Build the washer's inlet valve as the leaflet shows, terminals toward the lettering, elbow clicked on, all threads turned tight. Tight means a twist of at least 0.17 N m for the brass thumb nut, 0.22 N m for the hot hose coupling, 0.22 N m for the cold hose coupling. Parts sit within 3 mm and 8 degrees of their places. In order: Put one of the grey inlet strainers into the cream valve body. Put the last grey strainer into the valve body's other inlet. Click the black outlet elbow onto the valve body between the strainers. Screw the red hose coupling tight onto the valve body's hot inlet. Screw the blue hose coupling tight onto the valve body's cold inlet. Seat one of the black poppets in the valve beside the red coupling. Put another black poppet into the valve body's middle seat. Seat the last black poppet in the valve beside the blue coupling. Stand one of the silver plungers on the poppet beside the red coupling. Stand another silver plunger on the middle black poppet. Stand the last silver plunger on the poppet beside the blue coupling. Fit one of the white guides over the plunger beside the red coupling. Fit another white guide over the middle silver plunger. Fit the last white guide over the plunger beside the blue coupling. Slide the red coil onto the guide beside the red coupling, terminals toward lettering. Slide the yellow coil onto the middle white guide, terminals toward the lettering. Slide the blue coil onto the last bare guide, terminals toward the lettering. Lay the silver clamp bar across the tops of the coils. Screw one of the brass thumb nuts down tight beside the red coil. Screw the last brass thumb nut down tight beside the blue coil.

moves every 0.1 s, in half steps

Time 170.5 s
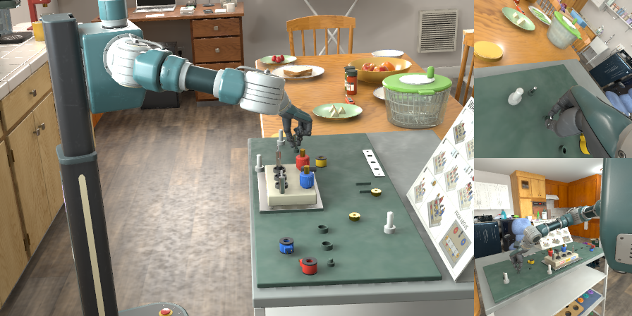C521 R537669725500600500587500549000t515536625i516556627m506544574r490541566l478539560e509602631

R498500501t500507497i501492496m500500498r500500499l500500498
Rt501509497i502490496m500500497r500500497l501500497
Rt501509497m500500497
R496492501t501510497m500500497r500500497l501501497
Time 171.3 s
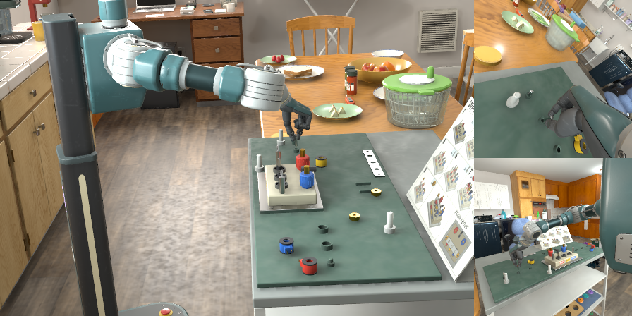C521 R536662725500600501587500550000t514537625i516555626m506544568r490541560l479540554e509598630

R490418465e489458459
R483426442502500499500e476466434
R480446420e464468417
R477468406t502507498i501494498l500499501
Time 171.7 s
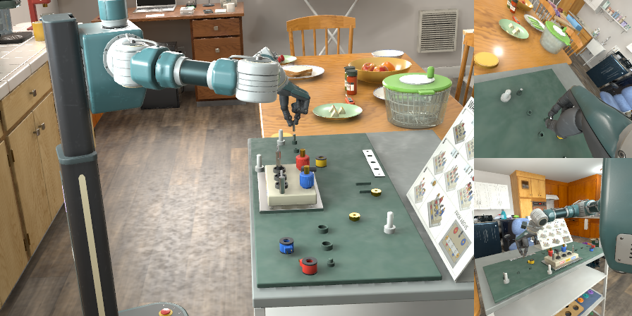C521 R534647713501600501587499549000t515536625i516555626m507544567r490541560l479541554e505590617

R475484403499500498500t502508497i501493498l500499500
R473494401t502509497i502492497m500500499r500501499l500500499
R474498399500500500500t501506498i501494498
R474500399t501504499l500501500
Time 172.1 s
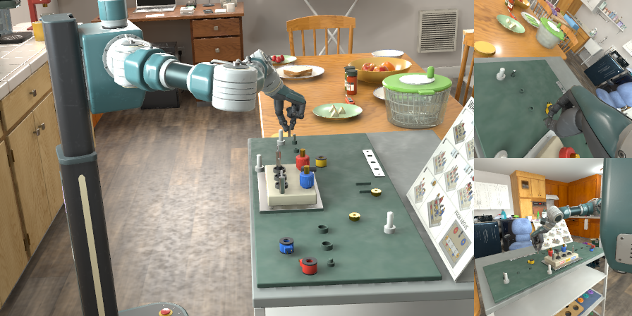C521 R529645692502600502587498549000t516537624i517555626m507544566r490542559l478541553e491589598

R474502399500500500500m500500501r500499501l500500501
R474500399t501505499
R474498399499500498500
R475500401
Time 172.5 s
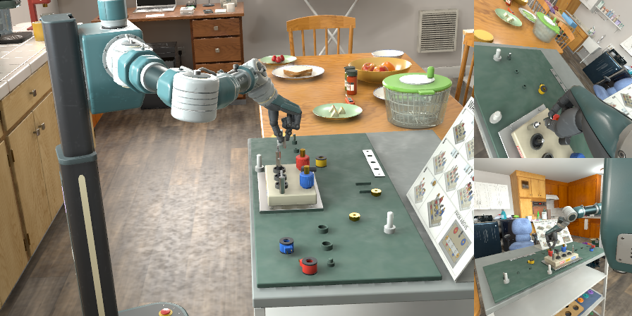C521 R524645670503600502587497549000t516537625i516555626m507544567r490541560l478541554e469588581

R476504404502500499500
R479514418
R483528440
R490534465
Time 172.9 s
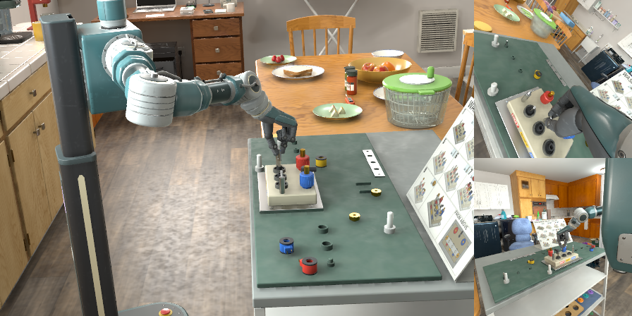C521 R520648653503600503587496549000t516537625i516555626m507544567r490541560l478540554e450586574

R495530487
R499518498
hold
hold
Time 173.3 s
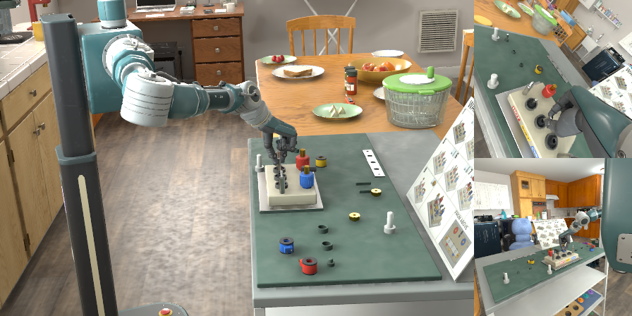C521 R520653651503600503587496549000t516537625i516555626m507544567r490541560l478540554e449586573

hold
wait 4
R499502504496500499500
R502504506492500501500
R501508504
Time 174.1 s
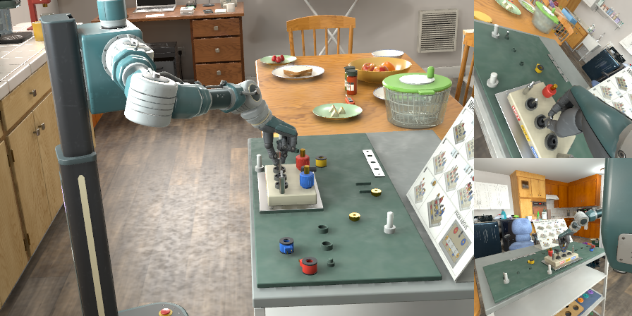C521 R520653652503600499587498549000t516537625i516555626m507544567r490541560l478540554e451586574

R501510502
R496510501
R496510501
R496510501
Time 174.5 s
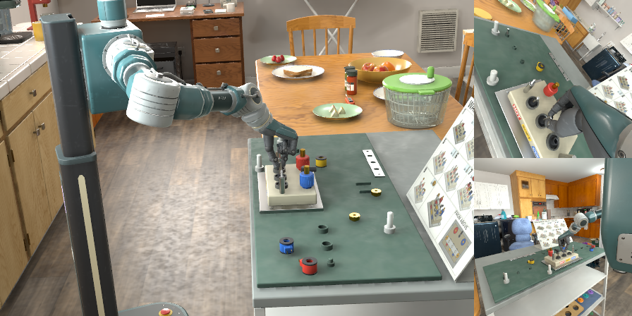C521 R520656651502600499587498549000t516537625i516555626m507544567r490541560l478540554e452586574

R499512503
R499510503
R498508501
hold
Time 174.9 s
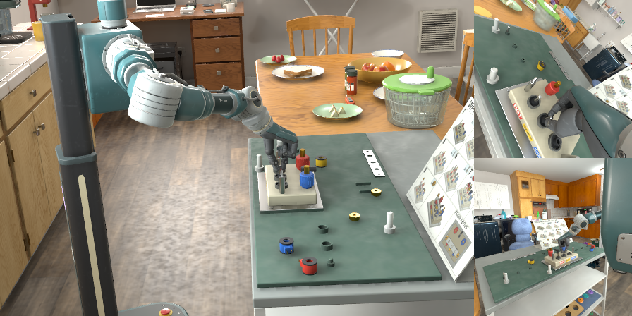C521 R520658651502600499587498549000t516537625i516555626m507544567r490541560l478540554e452586574

hold
hold
Rt500503499i500497499
Rt500501500i500499500
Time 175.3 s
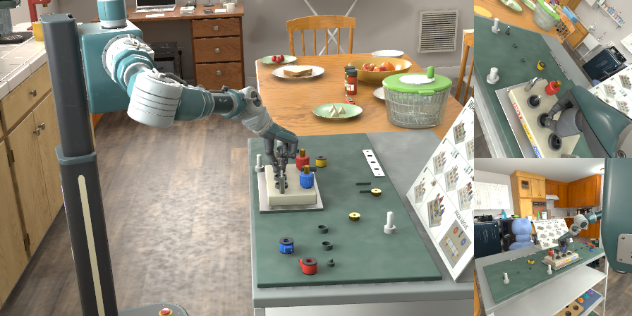C521 R520658651502600499587498549000t516536625i516555626m507544567r490541560l478540554e452586574

Rt500499500i500501500
Rt500498500i500502500
Rt500497500i500502500
R497498503t500497500i499503500
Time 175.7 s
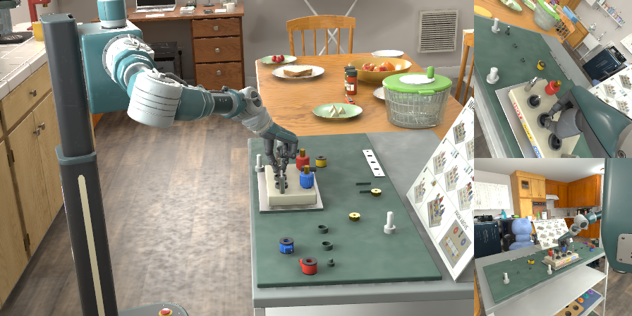C521 R520658651502600499587498549002t515534625i516557626m507544567r490541560l478540554e452586574

R497486503t500494500i499508500m500500502r500500502l500500502
R499470509m500499504r500499504
R503446525i500505500m500499505r500499505
R506428547t500499500r500499503l500500502
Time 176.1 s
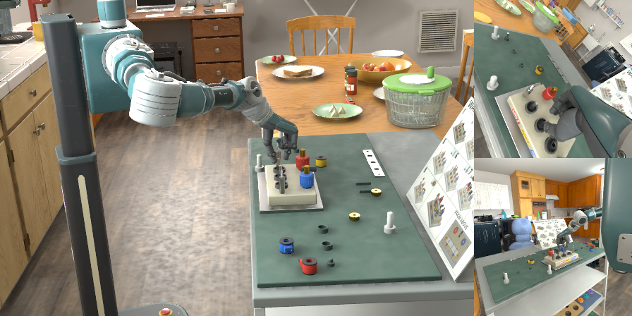C521 R521650655503600499587498549010t515529625i515564626m507543572r490540564l478540556e453586575

R510430573499498503500m500500502r500500502
R515446595m500500502l500500502
R518468608500498500500l501499502e609502550
R519486612500498500500
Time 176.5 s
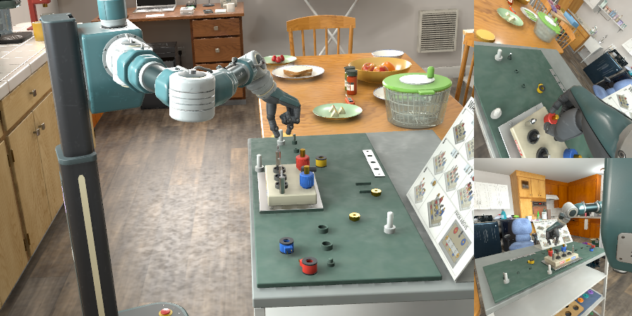C521 R524640674502600499586499551010t515529625i516565626m507543574r490540566l478540559e471588582

R517494613500498500500
R517498613502498499500e600498581
R517498611502498499500e589492587
R517498611
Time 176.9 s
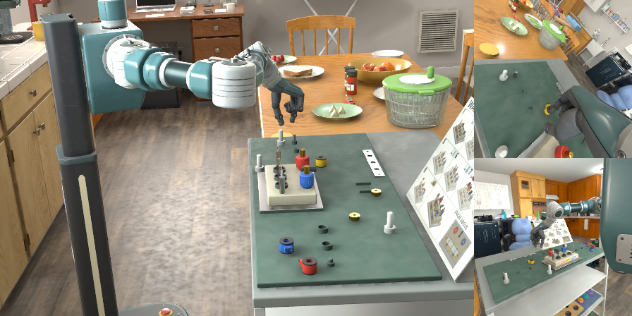C521 R528640697501600500586500552010t515529625i516565626m507543574r490540566l479539559e493587600

R516500613500498500500
R517504613
R517514611502496499500
R515528607e542516599
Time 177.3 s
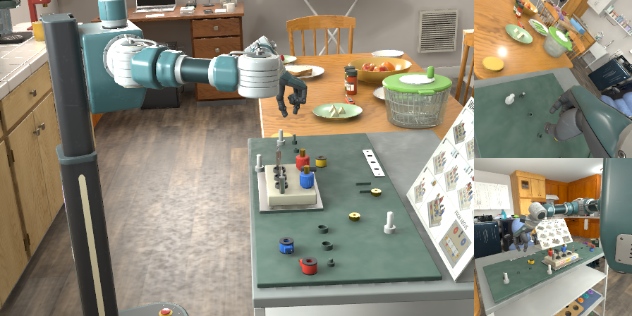C521 R532642721500600500584500554010t515529625i516565626m507543574r490540566l479539559e507589622

R515546601e533520592
R514558593
R513566583502498499500
R510566569
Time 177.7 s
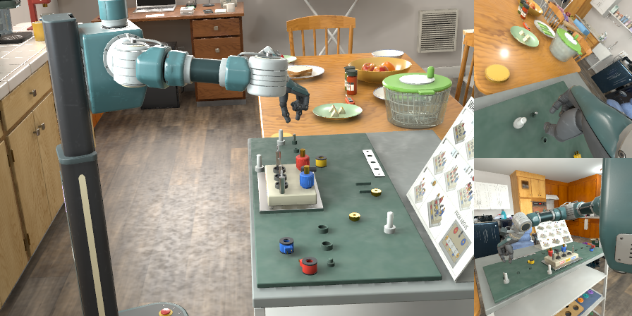C521 R536654740500600500584500554010t515529625i516565626m507543574r490540566l479539559e512594641

R507552542
R500534519
R499516504
hold
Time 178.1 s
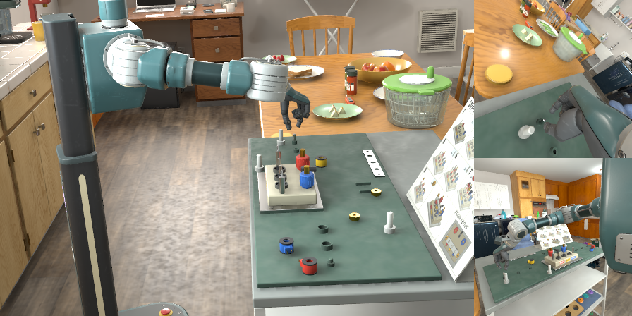C521 R537661744500600501584500554010t515529625i516565626m507543574r490540566l479539559e513599647

hold
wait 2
R496508501
R496518501
R498524501e499506504
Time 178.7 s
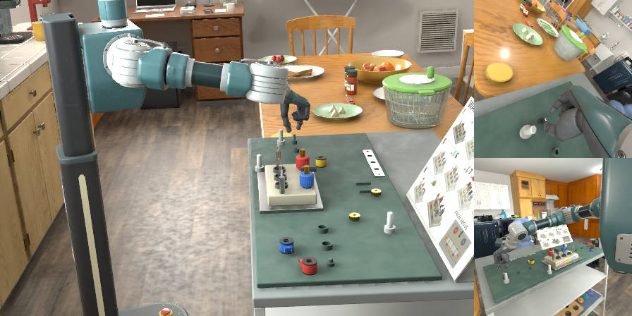C521 R537663744500600501584500554010t515529625i516565626m507543574r490540566l479539559e513601647

R498524501
R498522501
R497522499
R497516499
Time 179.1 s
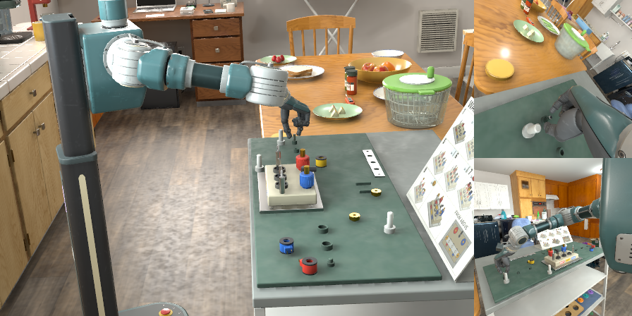C521 R537668744500600501584500554010t515529625i516565626m507543574r490540566l479539559e512602648

R498510501
hold
hold
hold
Rt500507500i500493500
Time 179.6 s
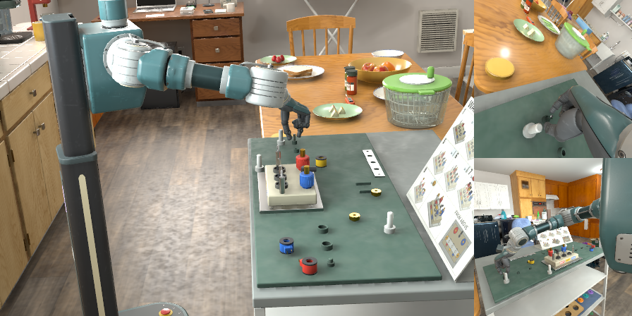C521 R537669744500600501584499554010t515529625i516565626m507543574r490540566l479539559e512603648

hold
Rt500507499i501492499
Rt500506499i501492499
Rt500505500
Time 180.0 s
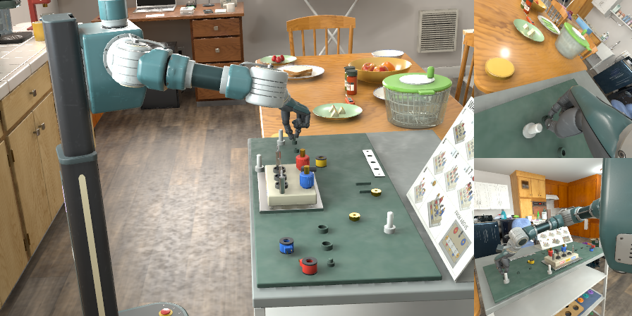C521 R537669744500600501584499554000t515536625i516556626m507543574r490540566l479539559e512603648

Rt500501499i500498499
Rt500506498i501495498m500500498r500500499l500500499
Rt501509496i502492496m500500497r500500497l500500497
R496492501t501508497i501492497m500500497
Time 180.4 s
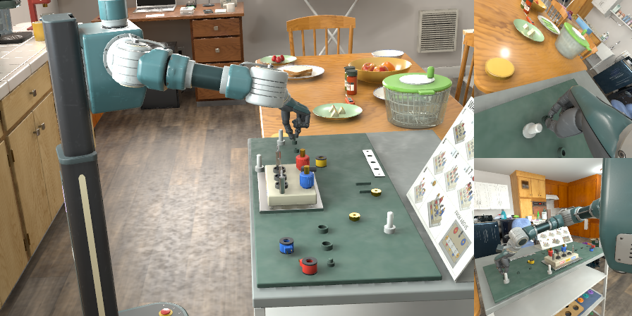C521 R537669744500600501584499554000t515537624i517555625m507543572r491540564l479540557e512603648

R496480501t501508497i501492497m500500497r500500497
R498458501t501508498m500500497r500500497l501501498
R497436499m500500497l501501498
R496420489m500500497r500500497l501501498e505454483
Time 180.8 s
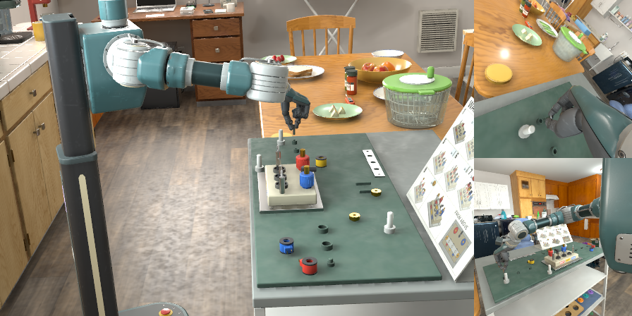C521 R537659743500600501584499554000t515537624i516555625m507543568r491540561l479540555e513600647

R492416471m500500497r499500497l500500498
R488428443
R485452416m500500497r500501498l500500498
R482474398500502500500
